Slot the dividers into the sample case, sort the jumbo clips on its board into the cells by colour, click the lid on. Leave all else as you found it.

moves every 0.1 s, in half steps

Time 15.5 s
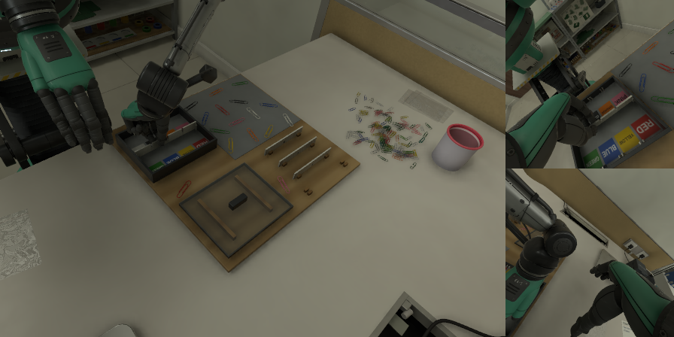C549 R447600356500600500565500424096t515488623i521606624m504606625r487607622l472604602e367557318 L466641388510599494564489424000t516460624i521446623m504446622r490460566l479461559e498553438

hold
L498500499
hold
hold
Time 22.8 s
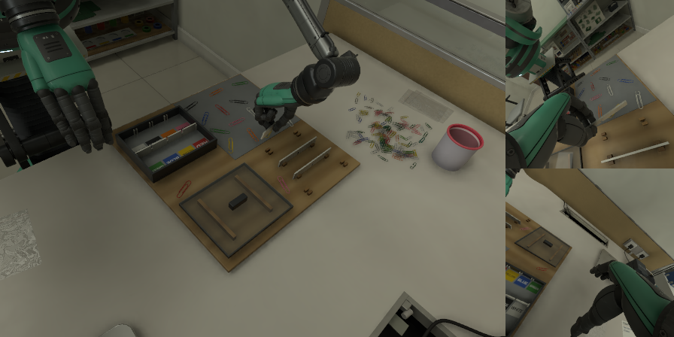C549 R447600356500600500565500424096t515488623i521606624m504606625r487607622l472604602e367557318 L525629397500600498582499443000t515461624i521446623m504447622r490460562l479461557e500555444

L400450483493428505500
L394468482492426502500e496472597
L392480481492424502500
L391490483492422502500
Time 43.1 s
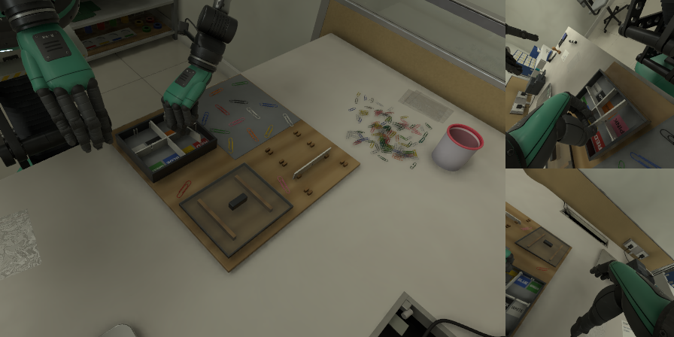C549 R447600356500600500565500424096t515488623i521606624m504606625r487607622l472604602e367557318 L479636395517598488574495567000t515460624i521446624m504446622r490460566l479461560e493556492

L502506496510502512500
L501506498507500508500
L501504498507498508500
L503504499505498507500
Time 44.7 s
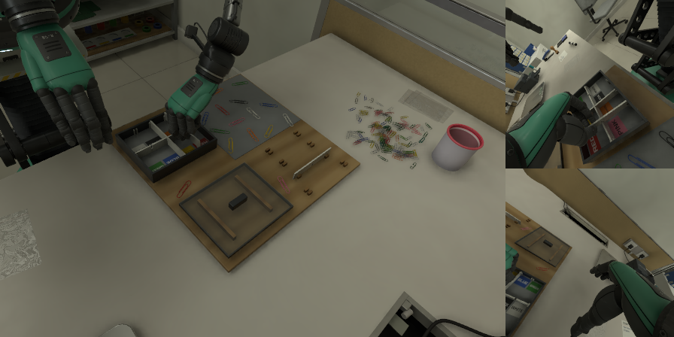C549 R447600356500600500565500424096t515488623i521606624m504606625r487607622l472604602e367557318 L480639394506600497575497566000t515460624i521446624m504446622r490460566l479461560e496553484

hold
L501496498503500506500
L501494498506500510500
L501496498506500510500
L498500499503500506500
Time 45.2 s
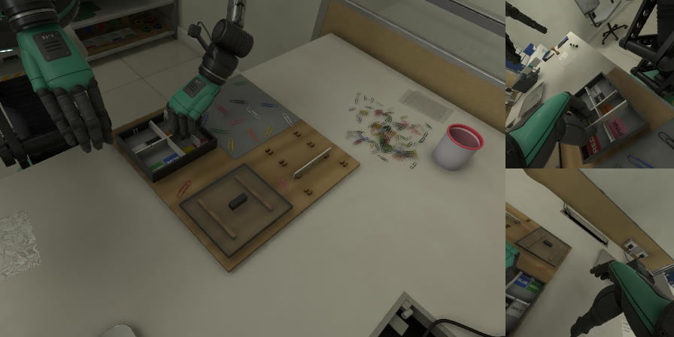C549 R447600356500600500565500424096t515488623i521606624m504606625r487607622l472604602e367557318 L480638394501600501575498566000t515460624i521446624m504446622r490460566l479461560e497553482

L498502499503500504500
L500502500504500502500
L502502501504498502500
L502502501
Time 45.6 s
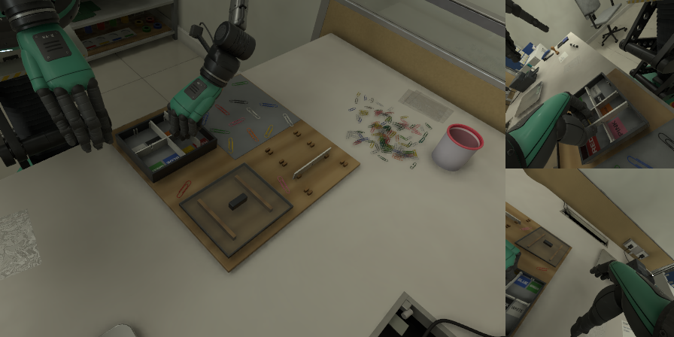C549 R447600356500600500565500424096t515488623i521606624m504606625r487607622l472604602e367557318 L480639394500600503575498566000t515460624i521446624m504446622r490460566l479461560e497553481

L502502501502498501500
L502502501502498501500
hold
L498500499499502502500
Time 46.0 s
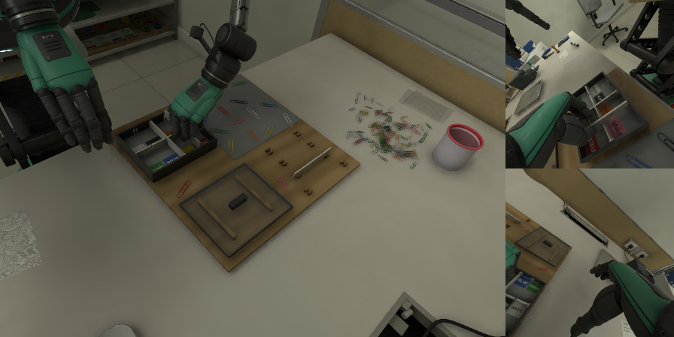C549 R447600356500600500565500424096t515488623i521606624m504606625r487607622l472604602e367557318 L480639395499600504574498567000t515460624i521446624m504446622r490460566l479461560e497553481

hold
L498500499502502501500
hold
L500500500500500500500
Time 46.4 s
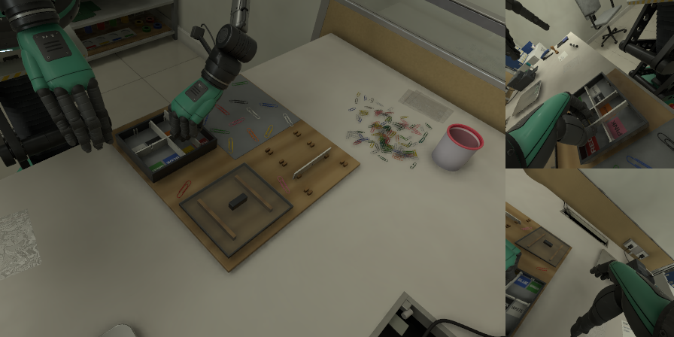C549 R447600356500600500565500424096t515488623i521606624m504606625r487607622l472604602e367557318 L480639394498600504575498566000t515460624i521446624m504446622r490460566l479461560e498553480

hold
hold
hold
L498500499498500499500
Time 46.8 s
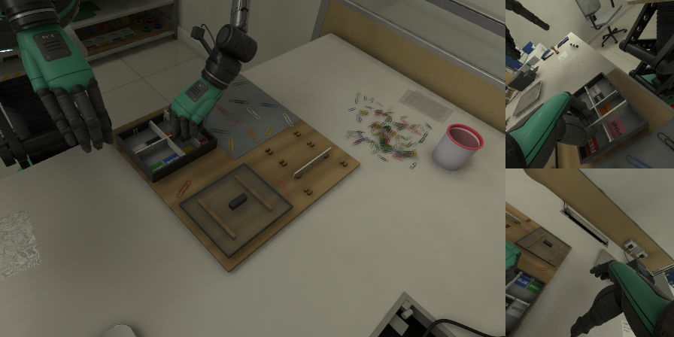C549 R447600356500600500565500424096t515488623i521606624m504606625r487607622l472604602e367557318 L480640394498600504575499566000t515460624i521446624m504446622r490460566l479461560e498553480

L498502499
L498504499497500501500
hold
L500502500
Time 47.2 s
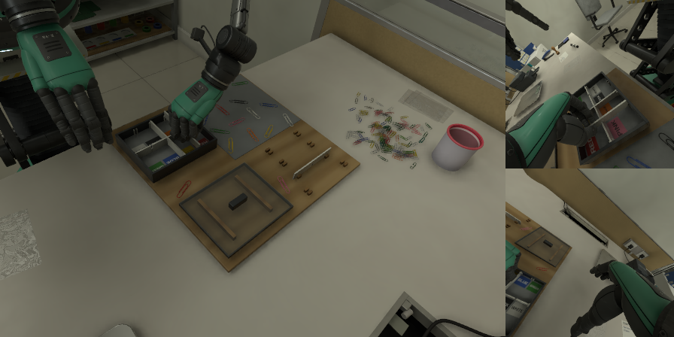C549 R447600356500600500565500424096t515488623i521606624m504606625r487607622l472604602e367557318 L480640394498600502575500566000t515460624i521446624m504446622r490460566l479461560e498554481

L501502503
hold
L501500503
L501500503
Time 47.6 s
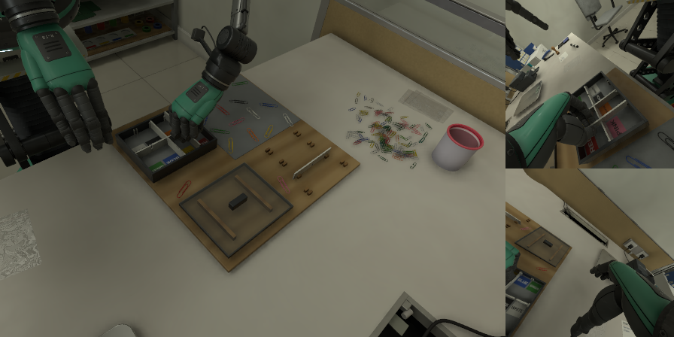C549 R447600356500600500565500424096t515488623i521606624m504606625r487607622l472604602e367557318 L480640395498600502575500566000t515460624i521446624m504446622r490460566l479461560e498554481

L500504500
L498508499
L498510499
L500508500
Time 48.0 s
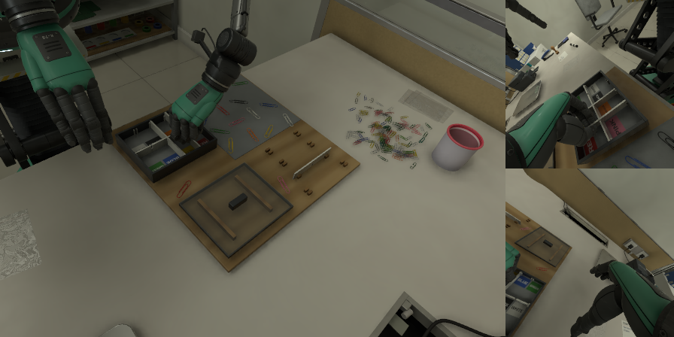C549 R447600356500600500565500424096t515488623i521606624m504606625r487607622l472604602e367557318 L480642394498600502575500566000t515460624i521446624m504446622r490460566l479461560e498554480

L500504500
hold
hold
L500502500
hold
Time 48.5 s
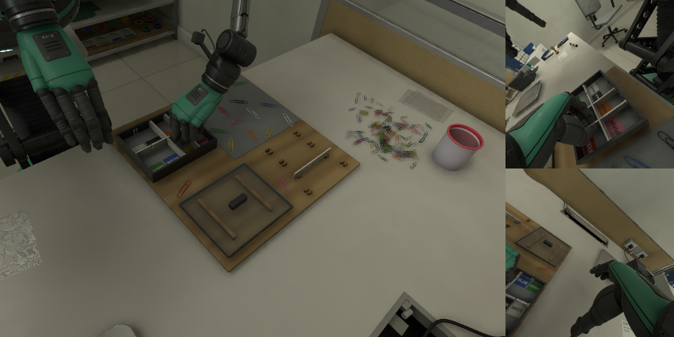C549 R447600356500600500565500424096t515488623i521606624m504606625r487607622l472604602e367557318 L480642394498600502575500566000t516460624i521446624m504446622r490460566l479461560e498554480

hold
Lt501496499i500502500m500502500
Lt501500500i500500501m500501500
Lt500501500i500499500m500499500
Lt500502500i500498500m500498500
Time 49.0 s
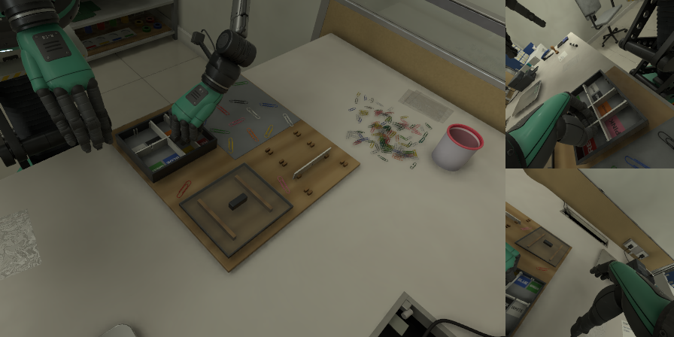C549 R447600356500600500565500424096t515488623i521606624m504606625r487607622l472604602e367557318 L480642394498600502575500566001t516462624i521445624m504446622r490460566l479461560e498554480

Lt500502500i500497500m500497500
Lt500503500i500497500m500497500
Lt500505500i500497500m500496501
Lt500505500i501497501m501496502
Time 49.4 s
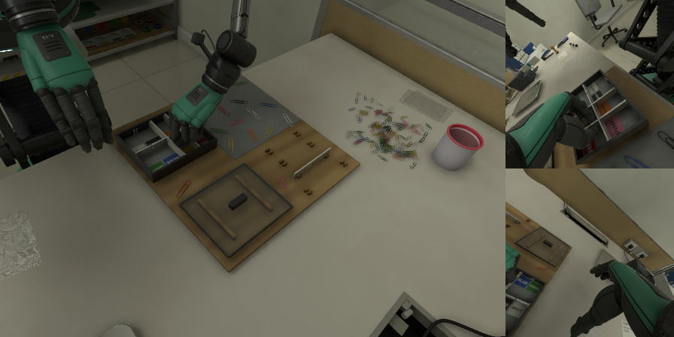C549 R447600356500600500565500424096t515488623i521606624m504606625r487607622l472604602e367557318 L480643394498600502575500566009t516466624i521441624m504442623r490460566l479461560e498554480

Lt499504500i502497501m502496502
Li502497501m502497502
hold
Lt500501500
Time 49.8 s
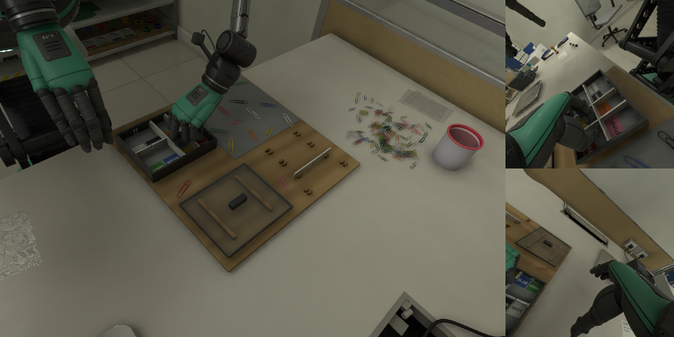C549 R447600356500600500565500424096t515488623i521606624m504606625r487607622l472604602e367557318 L480643394498600502575500566015t515468624i523438625m506438625r490460566l479461560e498554480

Lm500499500
Li500499500
hold
L500498500
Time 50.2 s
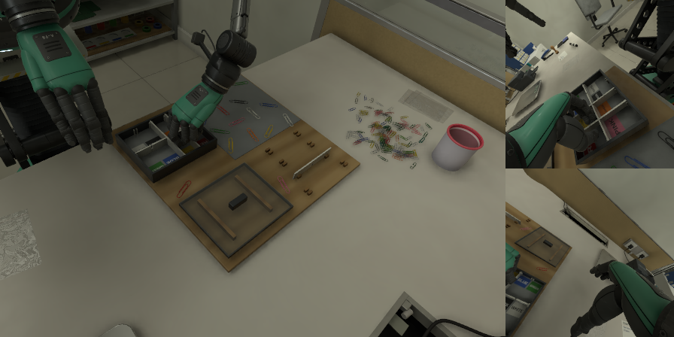C549 R447600356500600500565500424096t515488623i521606624m504606625r487607622l472604602e367557318 L480643394498600502575500566016t515469624i523437625m506437625r490460566l479461560e498554480

L500488500
L500474500
L507450499498496499500
L516428500500488500500
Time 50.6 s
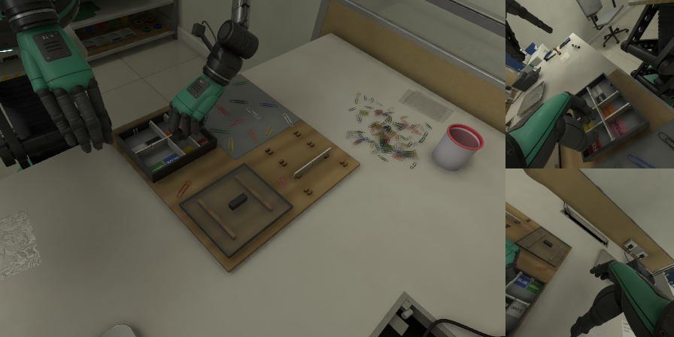C549 R447600356500600500565500424096t515488623i521606624m504606625r487607622l472604602e367557318 L481636394498600502573500568017t515469624i523437625m506437625r490460566l479461560e497554482

L541416499500474500500
L566420499500460500500e480498542
L588436497500448500500
L595452496501442498500
